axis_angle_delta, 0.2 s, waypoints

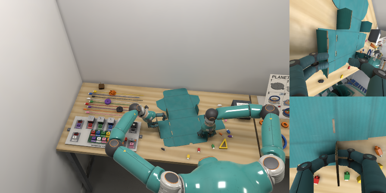R 439 -104 12, 0 -1 -100, -1 -100 1, 0, tips 0 -9 128, 12 6 130, -12 6 130. L 543 173 88, 0 -67 -74, 0 -74 67, 42, tips 0 32 130, 12 -27 130, -12 -27 130. Base. Camera -347 367 1406, 65 -7 -76, -15 -99 -3

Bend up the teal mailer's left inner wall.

right position: 0.0 0.0 -0.6; rotation: -0.18 0.94 -0.29 0.3; thumb: 0.0 1.5 -1.2; index: 0.0 -1.1 -0.5; middle: 0.0 -1.1 -0.5
left position: 0.1 -1.0 -0.6; rotation: -1.00 0.04 0.00 9.6; gripper: 4.7; index: 0.0 -0.4 0.2; middle: 0.0 -0.4 0.2
base: 0.0 0.0 0.0
